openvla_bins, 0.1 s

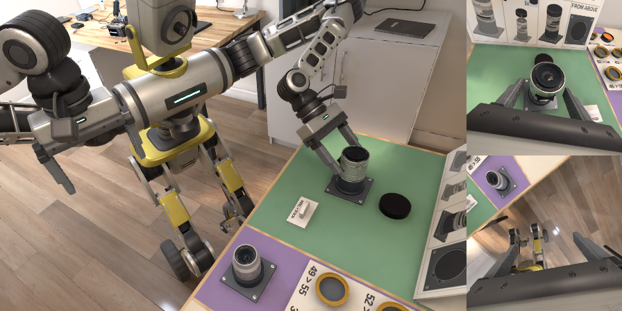R -211 20 498, 12 74 67, -81 46 -37, 110. L 260 7 691, 59 81 -3, -73 52 -44, 78. Base. Camera 1376, -12 -74 -66

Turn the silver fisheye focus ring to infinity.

128 128 128 128 128 128 255 129 128 128 128 128 128 181 128 128 128
